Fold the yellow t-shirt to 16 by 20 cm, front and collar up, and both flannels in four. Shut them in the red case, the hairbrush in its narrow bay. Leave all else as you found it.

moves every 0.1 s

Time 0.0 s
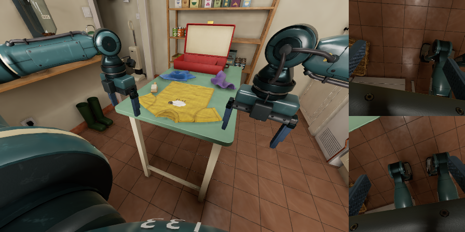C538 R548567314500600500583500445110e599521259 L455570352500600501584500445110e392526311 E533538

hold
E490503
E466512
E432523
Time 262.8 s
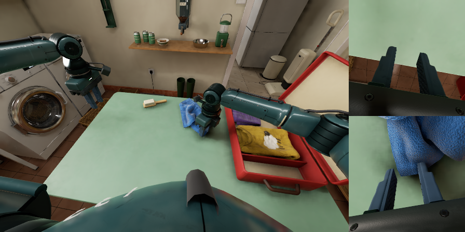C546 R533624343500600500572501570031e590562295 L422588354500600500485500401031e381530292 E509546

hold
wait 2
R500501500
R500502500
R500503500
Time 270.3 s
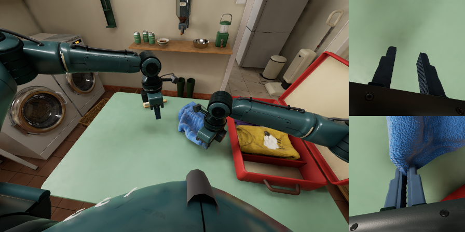C546 R531616321500600500568500573004e599561290 L482599350504600501526500403031e414528317 E509546

R496488503500497501500 L494496496501503494500
R496486504500497500500 L493496496501503494500
R496485504500496500500 L492495495501503494500
R496484504500496500500 L492494495501504493500
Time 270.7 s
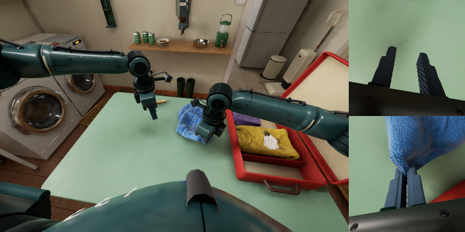C546 R529611322500600500565500576004e598558291 L479597348512599502522499402031e406529313 E509546

R495481504500496500500 L492494494501504492500
R495480504500495500500 L492494493501504491497
R495478503500495500500 L492494493501505491500
R495477503501495500500 L492493492502505490500
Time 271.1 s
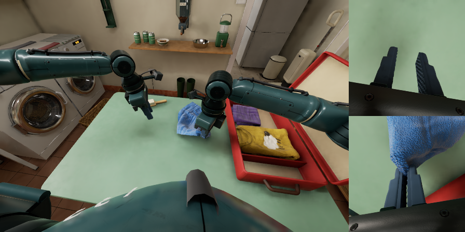C546 R527602324500600500559500580004e596554294 L475594345526597503515499401028e396531307 E509546

R494475502500494500500 L492492491502505490500
R494473501500494500500 L492491490501504490500
R494471500500494500500 L492490490500504489500
R494470499500494500500 L492490490500504489500
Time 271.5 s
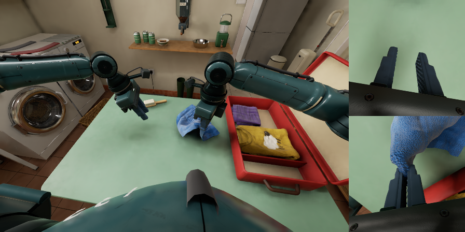C546 R525592325500600500554500584004e593549296 L472591342538592503509500400028e387534299 E509546

R493469499500493500500e494478505 L492490489500504489500
R493468498500493500500 L492489489500504489500
R494467497500493500500 L492489488500504489500
R494467496500493500500e498467500 L494490488500504489500
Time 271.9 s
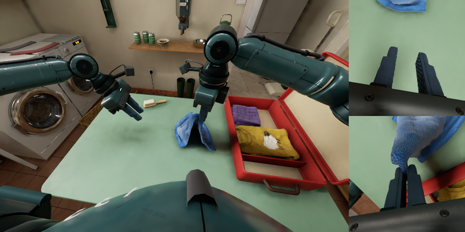C546 R522577324500600500544500590004e591541298 L468586337554584500502499400028e379537290 E509546

R495468496500493500500e498460498 L495491488500504489500
R496467496500494500500e498468497 L497491489500504489500
R496469495500494501500e497471496 L498493489500503490500
R497470495500494501500e497471495 L499494489499503491500
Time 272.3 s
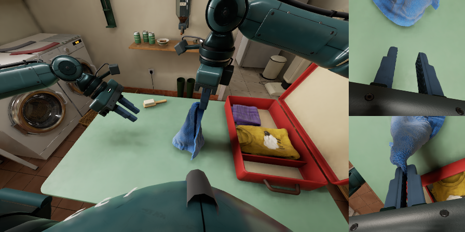C546 R520563322500600500536500593004e589525297 L466582332567574497497500400028e374539282 E509546

R498471494500494500500e497473494 L500494490499503491500
R497472494500494500500e496475494 L500495491499503492500
R497474494500495500500e496478494 L500495491500503493500
R498475494500495500500e496479494 L500495492500503493500
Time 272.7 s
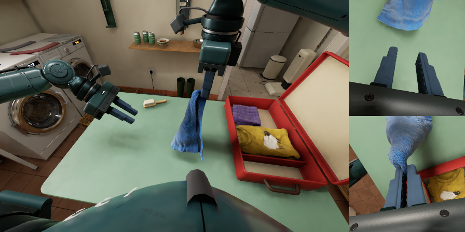C546 R519552319499600500528500596004e588515294 L466580328575566494492500400028e372540278 E509546

R498477494500495500500e497479492 L500497493499503493500
R498479494500496500500e497482493 L499497494499502494500
R498481495500496500500e497487495 L499497494499502495500
R499482495500496500500e498486494 L500497494499502495500
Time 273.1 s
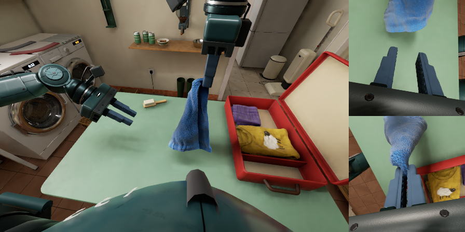C546 R518543317500600500522500598004e587507292 L466578325580559490488499401028e371541275 E509546

R499484495500497500500e498484492 L500498495499502495500
R499485495500497500500e498486493 L500498496500502495500
R499487495500497500500 L500499496500501496500
R499488496500497500500 L500499497500501497500
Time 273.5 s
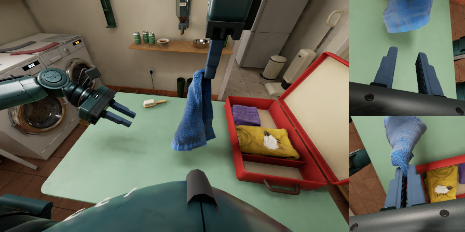C546 R518537315500600500518500598004e586502289 L466578323584553488486500401028e370541274 E509546

R499489496e498493496 L500499497499501497500
R499490497500498500500e499491494 L500499497499501497500
R500493498 L500499498500501498500
hold
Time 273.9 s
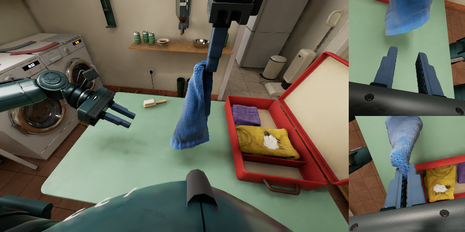C546 R518532313500600500515500599004e585499287 L466577322586550486484500401028e370542273 E509546

L500500500
hold
hold
hold
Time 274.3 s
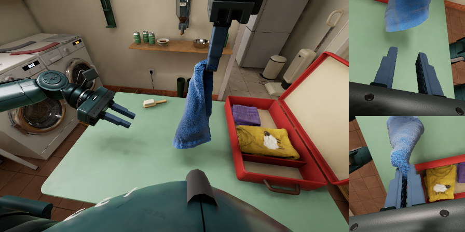C546 R518532313500600500515500599004e585499287 L466577322586550486484500401028e370542273 E509546

hold
hold
hold
hold
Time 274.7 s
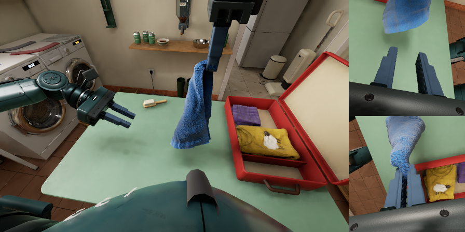C546 R518532313500600500516500599004e585499287 L466577322586550486484500401028e370542273 E509546

hold
hold
hold
hold
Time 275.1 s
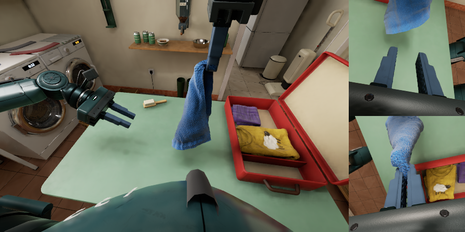C546 R518532313500600500516500599004e585499287 L466577322586550486484500401028e370542273 E509546

hold
hold
hold
hold
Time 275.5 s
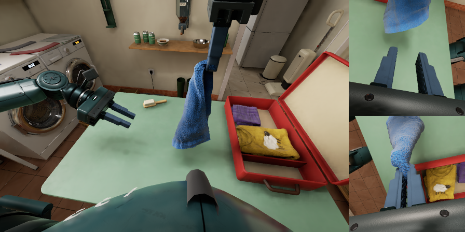C546 R518532313500600500516500599004e585499287 L466577322586550486484500401028e370542273 E509546

hold
hold
hold
hold
